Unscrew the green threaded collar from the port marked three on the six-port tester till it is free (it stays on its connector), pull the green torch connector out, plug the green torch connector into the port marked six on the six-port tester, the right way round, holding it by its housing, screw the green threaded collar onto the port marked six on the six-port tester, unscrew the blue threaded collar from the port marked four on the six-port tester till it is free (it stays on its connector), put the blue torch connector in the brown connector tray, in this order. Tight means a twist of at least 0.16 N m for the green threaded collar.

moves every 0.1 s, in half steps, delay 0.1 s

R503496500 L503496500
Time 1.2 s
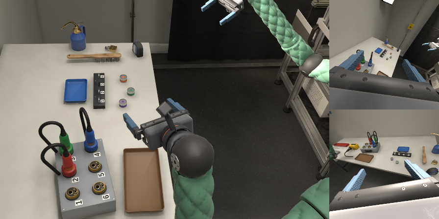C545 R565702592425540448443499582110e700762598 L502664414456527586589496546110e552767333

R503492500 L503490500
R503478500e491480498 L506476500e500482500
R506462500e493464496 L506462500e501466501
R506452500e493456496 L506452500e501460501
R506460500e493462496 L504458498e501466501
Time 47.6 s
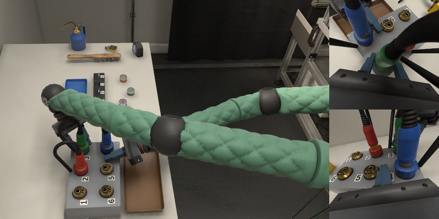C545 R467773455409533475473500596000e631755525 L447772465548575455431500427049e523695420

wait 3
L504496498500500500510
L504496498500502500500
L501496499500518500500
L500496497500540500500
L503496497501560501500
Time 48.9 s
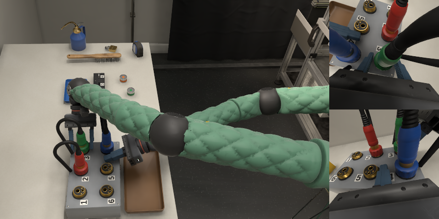C545 R467773455409533475473500596000e631756525 L445772464502576435400500496059e523684410

L501496501500524500500
hold
hold
R504504501
L504496498500500500460
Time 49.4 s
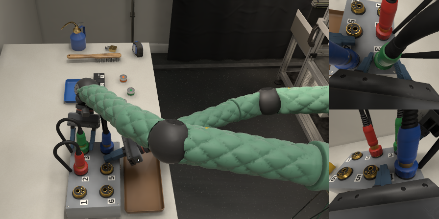C545 R467773455409533475473500596000e631756525 L445772464495576435400500507059e522685406

L503494497500500500460
L503494497500498500460
L504496498500486500460
L506496500500466500490
L506496500500446500490
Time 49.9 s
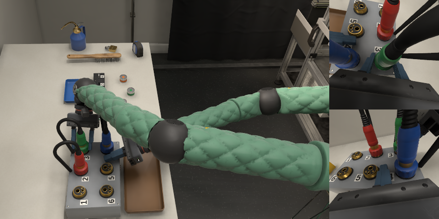C545 R467773455409533475473500596000e631756525 L445772464503576435400500495049e522686409

L507496501500430500490
L507496501500424500500
L507496501500424500500
L507496501500438500500
R504504498e491488486 L507496498500452500500e506538559
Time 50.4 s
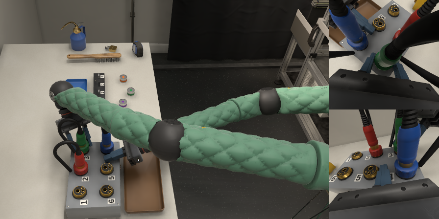C545 R467773455409533475473500596000e631756525 L447772465542575449423500436049e522697417

L504496498500472500500e510516566
L503496497500488500500
hold
R503504500 L503496497
L504496498
hold
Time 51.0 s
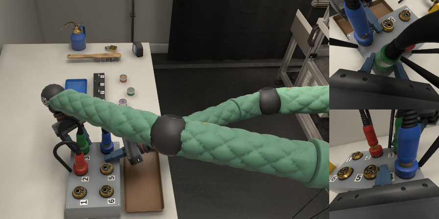C545 R467773455409533475473500596000e631755525 L447772465548575455432500427049e523695420

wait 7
L504496498500500500510
L504496498500502500500
L503496497499518501500
L503496497499538501500
L501494499500558500500
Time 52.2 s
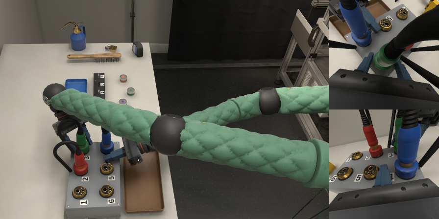C545 R467773455409533475473500596000e631755526 L446772465541575449422500437059e523692420

L500494497500572500500
L500494497500576500500
L498494496500570500500e500490479
L499496499500560500500e497510473
L499498499500542500500e497526476
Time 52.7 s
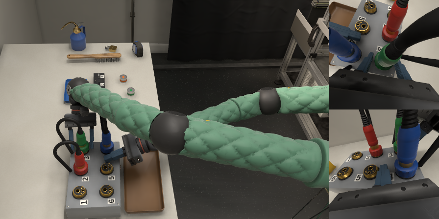C545 R467773455409533475473500596000e631755525 L445772464502575434400500496059e523684410

L501496501500522500500
hold
hold
hold
L504496498501500501460
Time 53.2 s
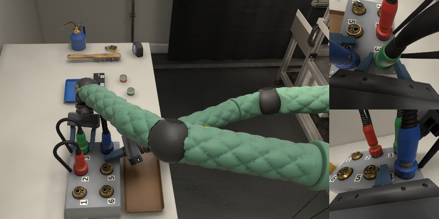C545 R467773455409533475473500596000e631755526 L445772465496575434400500506059e522684407

L504496498501496501460
L506496497500480500460
L507496498500460500490
L508496500500440500490
L508496500500428500490
